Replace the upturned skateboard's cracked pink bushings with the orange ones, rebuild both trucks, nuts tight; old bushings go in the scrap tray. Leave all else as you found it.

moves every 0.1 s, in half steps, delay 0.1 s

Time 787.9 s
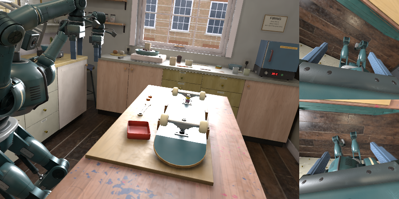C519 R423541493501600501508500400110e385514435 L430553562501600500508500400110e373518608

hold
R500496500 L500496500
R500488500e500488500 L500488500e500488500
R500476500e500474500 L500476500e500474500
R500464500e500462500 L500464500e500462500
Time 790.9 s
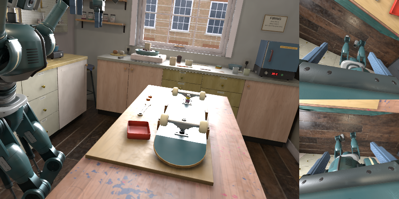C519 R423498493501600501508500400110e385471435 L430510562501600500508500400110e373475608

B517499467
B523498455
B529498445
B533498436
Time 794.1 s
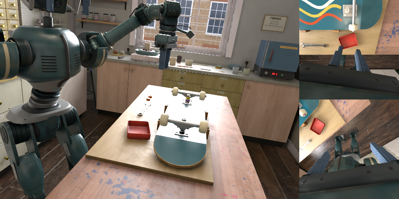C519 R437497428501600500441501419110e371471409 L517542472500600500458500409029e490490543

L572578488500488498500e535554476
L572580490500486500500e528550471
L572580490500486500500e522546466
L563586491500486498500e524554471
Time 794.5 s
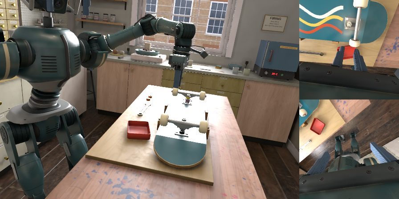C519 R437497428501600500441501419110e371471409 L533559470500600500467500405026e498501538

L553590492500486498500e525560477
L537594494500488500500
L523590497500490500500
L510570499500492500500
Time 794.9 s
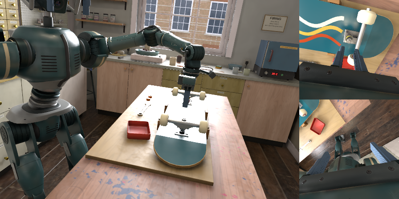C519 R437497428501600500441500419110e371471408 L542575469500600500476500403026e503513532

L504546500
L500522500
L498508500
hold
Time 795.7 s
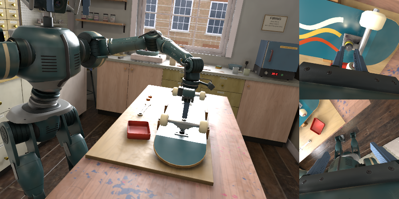C519 R437497428501600500441501419110e371471408 L544588469500600500479500402026e504519531

L500520502500500500500
L500512500
hold
hold
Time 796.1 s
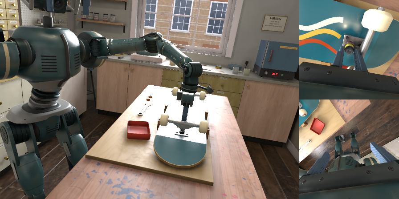C519 R437497428501600500441501419110e371471408 L544592469500600500480500402026e505521532

L500500500500500500474
hold
hold
hold
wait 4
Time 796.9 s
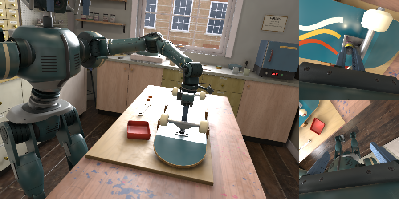C519 R437497428501600500441501419110e371471408 L544592469500600500480500402017e505521531

L500500500500492500500
L500500500500454500500
L500500500500418500500
L500500500500436500500e502504498
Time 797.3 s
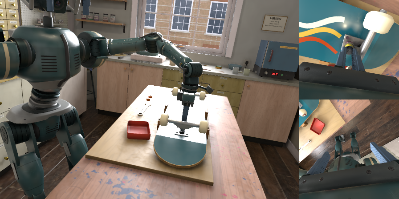C519 R437497428501600500441501419110e371471408 L544592469500600500493500400016e505520531

L500500500500474500500
hold
hold
R512512499500500498460 L500500500502458498500
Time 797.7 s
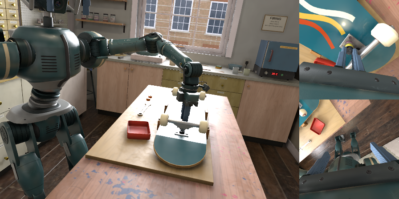C519 R437497428501600500441501419110e371471408 L544592469500600500521500402016e505521532

R526526499503500494460 L500500500502414498500
R544544499505498489460 L500500500502394498500
R561558499506498485460 L500500500502394498500e500502502
R570570500506498483460 L500500500502394498500
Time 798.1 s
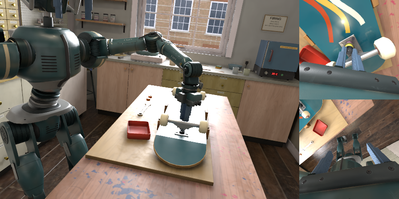C519 R443502428505600502442505419087e373472406 L544592469500600500565500424016e505520531

R577574499506500483460e526520481 L500500500500394500500
R577574499508500481460e530522481 L500500500500392498500e500502500
R579576499508498481460e533524480 L500500500502392498500
R579576499506498481460e537526480 L500500500502394498500
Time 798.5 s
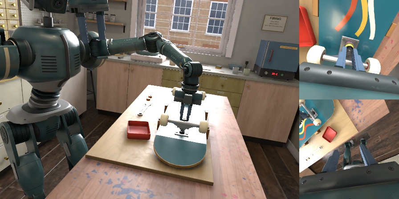C519 R458518429517598507444516419051e379476402 L544592469500600500600500492016e505520531

R579574497506498481500e538528482 L500500500502394498500
R579574499508498481500e540530483 L500500500502394498500e502506502
R579574499509498479500 L500500500502394498500
R579574499507500479500 L500500500502392498500
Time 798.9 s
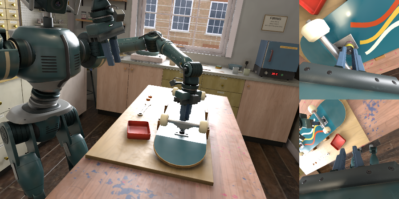C519 R475534429530595513448527419015e388482399 L544592469500600500577500564016e505520531

R577574497506500481500 L500500500502392498500
R575570497506498481500 L500500500502394498500e500502500
R569564498506498483500 L500500500502394498500
R552548500504500486500 L500500500502392500500
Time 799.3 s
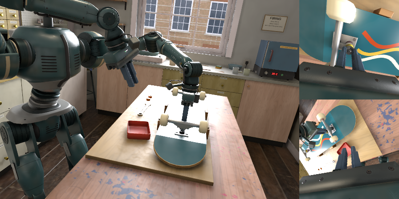C519 R491549429543589518453538420011e397491396 L544592469500600500509500600016e505520531

R534532498501500490500 L500500500502392500500e500502498
R518516498 L500500500502394498500
R506506499500500498500 L500500500502394498500
L500500500502394500500
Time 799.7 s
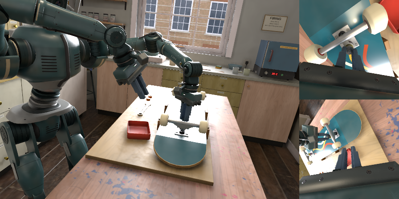C519 R499557429548585520457543421011e403496395 L544592469500600499436501577016e505520532

L500500500502392500500e500504500
L500500500502392500500
L500500500502400500500
L500500500502436500500
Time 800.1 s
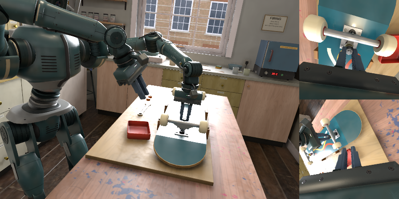C519 R499557429549585520457543421011e403496395 L544592469500600499402500520016e505520531

hold
hold
hold
L500500500502500500510
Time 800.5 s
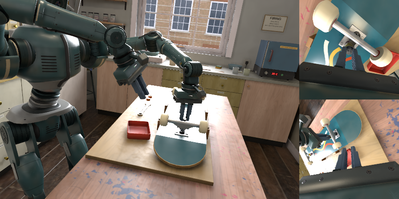C519 R499557429549585520457543421011e403496395 L544592469500600499402500482016e504519531

L500500500502500500507
hold
hold
R508506499 L500500500500524500500
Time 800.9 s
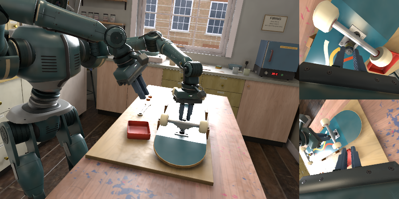C519 R499557429549585520457543421011e403496395 L544592469500600500402500482023e504519531

R520518500502500496500e515508506 L500500500500566500500
R538538501503500494500 L500500500500598500500
R557558499503500490500 L500500500500610502500
R573572499503498488500 L502500500500610502500
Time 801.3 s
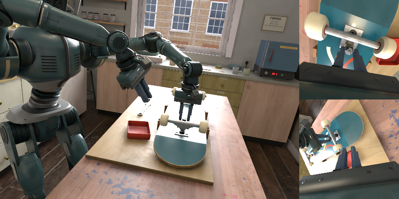C519 R504561429551584521458545421011e406498396 L544592469500600500403500523023e505521531

R578578501506498487500 L502502500500610502500
R578582505506498485500 L500500500498610500500
R573586509504500484500 L500500500498610500500
R569588514504500486500 L500500500500610500500
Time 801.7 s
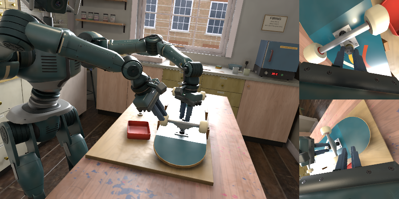C519 R519577429557578524463551423011e418514398 L544592469500600500449500586023e505523532

R564590518504500486500 L500500500500610502500
R556586519503500490500 L500500500500610502500e500504502
R546572518 L500500502500610500500
R533552514 L500498500500610500500
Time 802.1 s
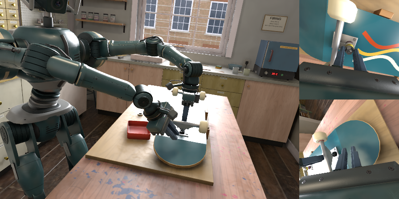C519 R533596433564572527468556424011e428533404 L544592469500600500526500596023e506525533

R521534509 L500500500500610502500
R512518503 L500502500500610502500
L500500500498610502500
L498500500498612502500
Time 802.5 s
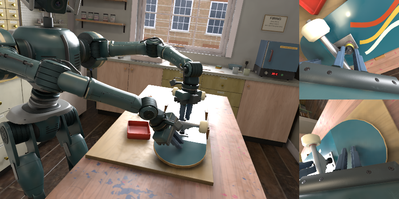C519 R537604435564572527468556424011e432542411 L544592469500600500583500556023e506527533

L498500500500612500500e500498500
R500500500 L500500500500610500500
L500498498500610500500
L500500500500610502500
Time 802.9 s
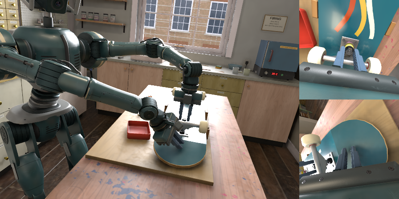C519 R538604435564572526468556424011e432542411 L544592469500600500595500469023e506527534

L500500500500610502500
L500502500500610502500
L500502500498610502500
L500500500498610500500
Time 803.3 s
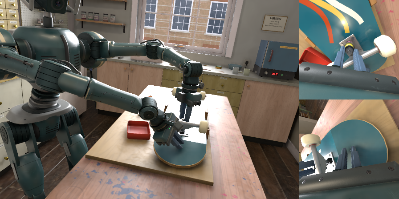C519 R538604435564572526468556424011e432542411 L544592469500600500544500410023e507529534

L500498500500610500500e500498498
L500500500500586500500
L500500500500544500500
hold
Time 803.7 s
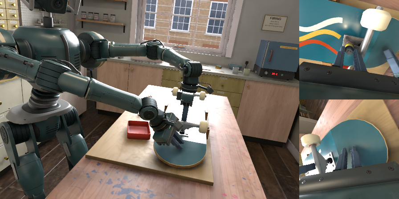C519 R538604435564572527468556424011e432542411 L544592469500600500472500404023e507530534

hold
hold
L500500500500500500477
hold
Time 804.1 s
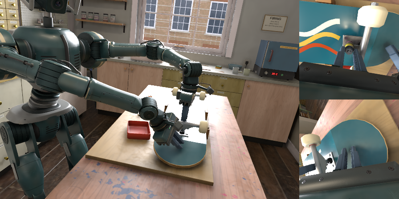C519 R538604435564572526468556424011e432542411 L544592469500600500466500406023e507530534

hold
hold
R500502500 L500500500500476500500
R500504500 L500500500500434500500
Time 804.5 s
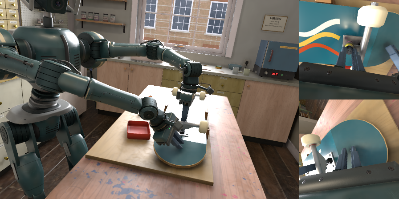C519 R538604435564572526468556424011e432542411 L544592469500600500468500405016e507530534

R500506500 L500500500500402500500
L500500500500392500500
L500500500500390500500
L500500500502390498500e498490496
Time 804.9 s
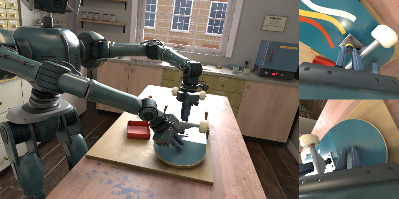C519 R538605435564572527468556424011e432543411 L544592469500600500536500407016e507530534

L500500500502390498500
L500500500502392498500
L500500500502392498500
L500500500502390498500
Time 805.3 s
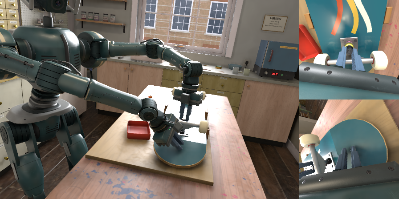C519 R538605435564572526468556424011e432543411 L544592469500600500592500460016e506528534

L500500500502390498500e499490494
L500500500502390500500
L500500500502392498500
L500500500502392498500
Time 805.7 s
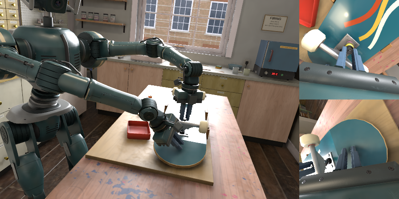C519 R538605435564572526468556424011e432543411 L544592469500600500592500538016e506527534

L500500500502390498500
L500500500502390498500e497486496
L500500500502390498500
L500500500502390498500
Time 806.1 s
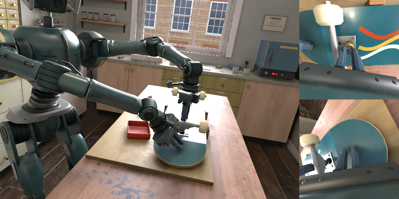C519 R538605435564572526468556424011e432543411 L544592469500600499537501593016e506525533

L500500500502390498500
L500500500502392498500
L500500500502392500500
L500500500502390500500
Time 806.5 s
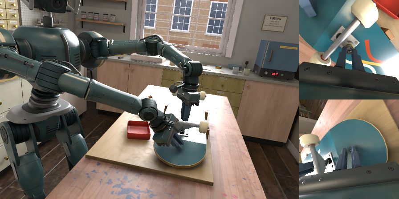C519 R538605435564572526468556424011e432543411 L544592469500600499460501591016e506524533

L500500500502390500500e495484491
L500500500502390500500
L500500500502390500500
L500500500502392500500
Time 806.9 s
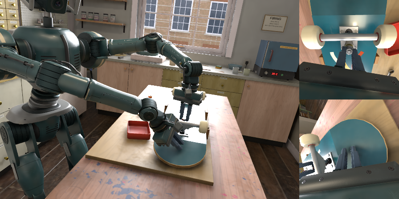C519 R538605435564572526468556424011e432543411 L544592469500600499406500534016e505521532

L500500500502416500500
L500500500502456500500
hold
hold
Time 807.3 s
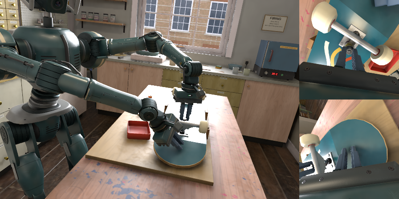C519 R538605435564572526468556424011e432543411 L544592469500600499401500486016e505520532

hold
L500500500502500500510
L500500500502500500507
hold
L500500500
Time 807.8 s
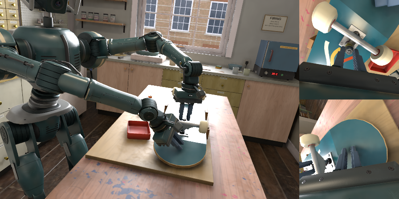C519 R538605435564572526468556424011e432543411 L544592469500600500401500486022e505520531

L500500500500524500500
R500504500 L500500500500568500500
R500506500 L500500500500598500500
L500500500500608502500
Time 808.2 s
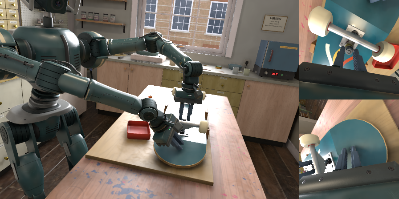C519 R538605435564572526468556424011e432543411 L544591469500600500400500508023e505521531

L500500500500610502500
L500500500500610500500
L500500500498610500500
L500502500500612502500e500504502
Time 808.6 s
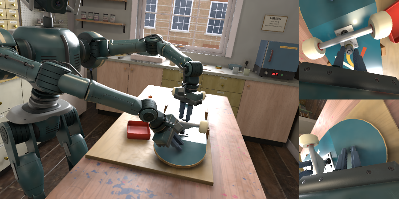C519 R538606435564572526468556424011e432544411 L544591469500600500436500577023e505523532

L500500500500612502500
L500498500500610500500
L500500500498610500500
L500500500498610502500
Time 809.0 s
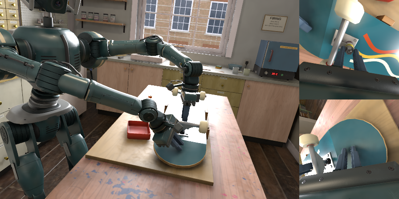C519 R538606435564572526468556424011e432544411 L544591469500600500512500599023e506524533

L500502500500610502500
L500500500500610500500
L500500500500610500500
L500500502500610500500e500498502
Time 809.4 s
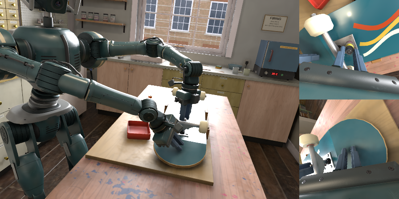C519 R538606435564572526468556424011e432544411 L544591469500600500580500561023e506527534

L500500500500610502500
L500498498498610502500
L500502500500610502500
L500502500500610500500
